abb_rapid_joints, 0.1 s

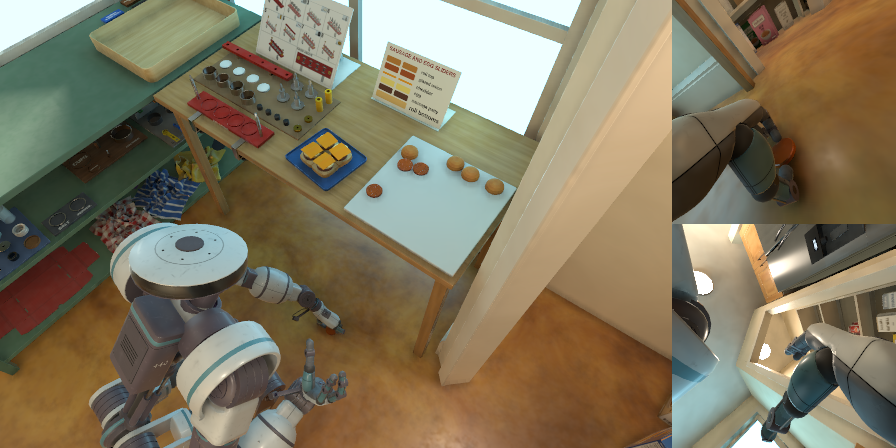R joints -6 16 2 144 33 71 55, 326 -287 849, 48 34 81, -7 -91 42, 119, tips 21 -14 152, 30 130 154, 6 130 154. L joints 58 23 -62 61 79 -20 -64, 559 37 1, 3 -6 -100, -42 91 -6, 29, tips 24 -24 133, 24 -92 135, 9 -54 93. Torso joints 147. Base. Camera 182 -603 1998, 32 45 -83, 77 -64 -5
T_ROB_R: MoveAbsJ [-6.1,16.4,1.9,144.0,33.5,70.5,55.1], vmax, fine, tool0;
T_ROB_R: g_MoveTo 119.0;
T_ROB_R: Set_thumb [21.4,-13.6,151.9];
T_ROB_R: Set_index [29.9,129.7,153.6];
T_ROB_R: Set_middle [5.8,130.3,154.5];
T_ROB_L: MoveAbsJ [58.1,23.0,-62.5,61.2,78.8,-20.0,-64.4], vmax, fine, tool0;
T_ROB_L: g_MoveTo 28.8;
T_ROB_L: Set_thumb [24.4,-24.0,133.1];
T_ROB_L: Set_index [24.5,-92.0,134.8];
T_ROB_L: Set_middle [8.7,-54.3,93.0];
Set_torso [147.5];
Set_base [0.0,0.0,0.0];

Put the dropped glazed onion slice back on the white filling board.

T_ROB_R: Set_thumb [21.2,-13.5,151.9];
T_ROB_R: Set_index [30.0,129.5,153.6];
T_ROB_R: Set_middle [5.7,130.2,154.5];
T_ROB_L: MoveAbsJ [58.4,23.0,-63.0,61.3,76.2,-20.5,-61.2], vmax, fine, tool0;
T_ROB_L: g_MoveTo 28.7;
T_ROB_L: Set_thumb [24.3,-24.3,133.2];
T_ROB_L: Set_index [24.5,-93.0,134.8];
T_ROB_L: Set_middle [8.7,-54.3,93.1];
Set_base [0.2,0.0,0.0];
